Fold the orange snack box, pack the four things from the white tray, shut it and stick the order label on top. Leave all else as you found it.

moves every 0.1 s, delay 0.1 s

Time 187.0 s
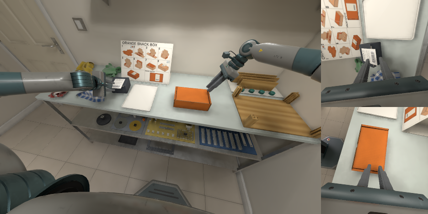C548 R577606387458591506514500599027e634534303 L421607394503567574498574433035e352539298 E510548

L501517520
L501514517
L501509511
L501504505500500500482
L501497500
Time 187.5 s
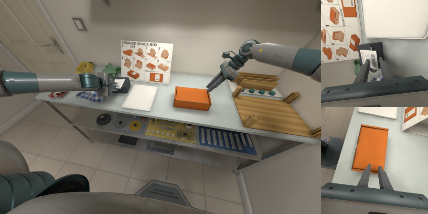C548 R577606387458591506514500599027e634534302 L422614403504567574497575433035e355541303 E510548

L500491498500500500471
L500486499
L500495497
L500498495
hold
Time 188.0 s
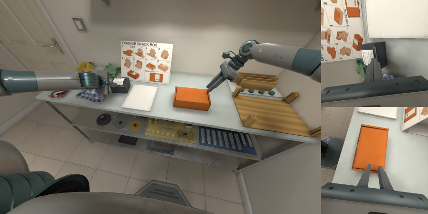C548 R577606387458591506515500599027e633535303 L421610404503565576497576435000e354540303 E510548

hold
L500498497
L500491500
L501484503
L501475505
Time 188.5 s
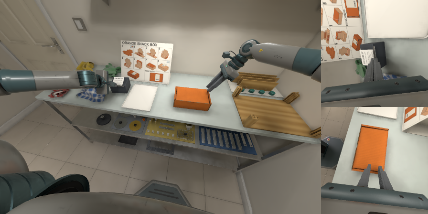C548 R577606387458591506514500599027e634534302 L422610402504567575497575433000e354540302 E510548

L501468506
L501461506
L501456506e503483501
L501451506e504480501
L501451506e504480501
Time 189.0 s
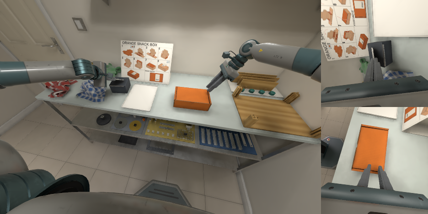C548 R577606387458591506514500599027e634534302 L422598405504567574497574433000e354536302 E510548

L501463504e503486501
Le503491502
hold
hold
hold
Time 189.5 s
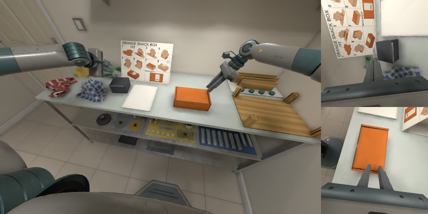C548 R577606387458591506514500599027e633534302 L422585407504567574497574433000e355531301 E510548

hold
L523499495
L545499490500501501500
L564499487500502501500e531485537
L570499486e539483542
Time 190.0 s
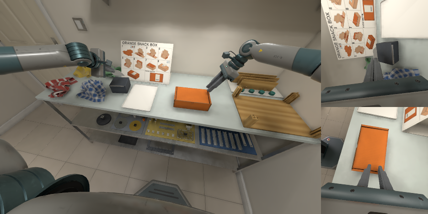C548 R577606387459591506514500599027e634534302 L427585406504567574497574433000e358529304 E510548

L572499485500502500500e543482542
L572500484500502500500e547485543
L571500484500502500500e550485542
L571500485500502500500e553487541
L572499485500502499500e557487539
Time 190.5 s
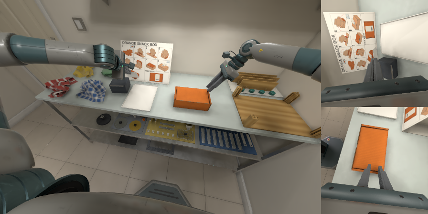C548 R577606387458591506514500599027e633534302 L455585401505567574495574433000e373523320 E510548

L572500485500503500500e560489537
L572500485e563490535
L571499485500502500500e565492532
L571499485500502499500e567493528
L571499485500502499500
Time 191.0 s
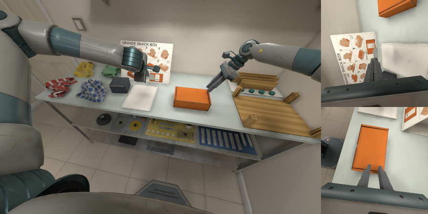C548 R577606387458591506514500599027e633534302 L483586396507567574493574433000e397518335 E510548

L571500485500502500500
L571500485501502500500
L571500485501502500500e571500515
L571500484500503500500e572499510
L571499484
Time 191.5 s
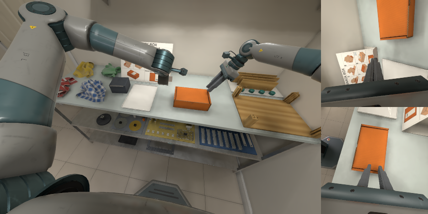C548 R577606386458591506514500599027e633534302 L511586391509567574491574434000e424516344 E510548

L571500484500502499500
L571503485500502499500
L570506486
L568510486e568514496
L563514487e565515493
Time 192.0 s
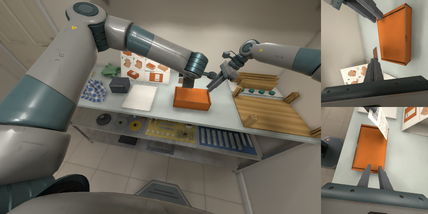C548 R577606386458591506514500599027e633534302 L540587385511567573490574434000e452517346 E510548

L545512490
hold
hold
hold
hold
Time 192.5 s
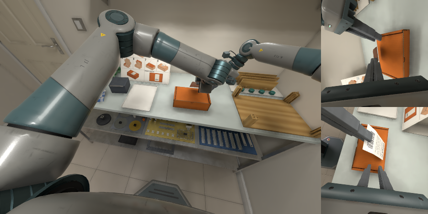C548 R577606386458591506515500599027e632534302 L557591382511567573490574434000e468520344 E510548

hold
hold
hold
L498499499
L497499499
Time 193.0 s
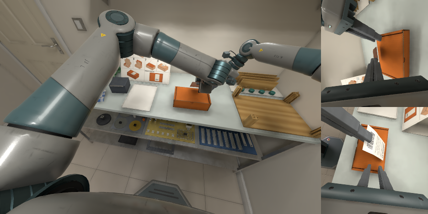C548 R577606386458591506514500599027e633534302 L557591382511567573490574434000e469520344 E510548

hold
hold
hold
L499510497
L498520495
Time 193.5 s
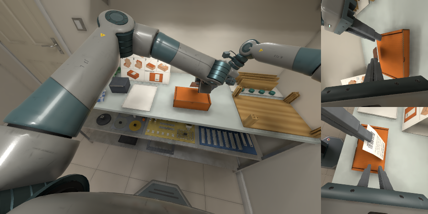C548 R577606386458591506514500599027e633534302 L557591382512567573490574434000e468520344 E510548

L497527490
L497526487
L497525486
R497499499 L497524487
R487501501 L496523488
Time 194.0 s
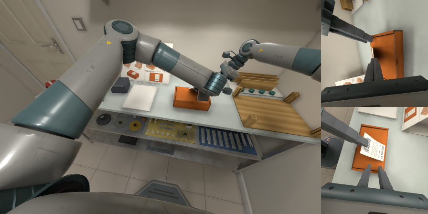C548 R577606386458591506514500599027e633534302 L556601379512567573490574434000e470526345 E510548

R475504503 L497522488
R465506504 L497520490
R460507505500501500500 L498518492
R459507504 L498512495
R461507504
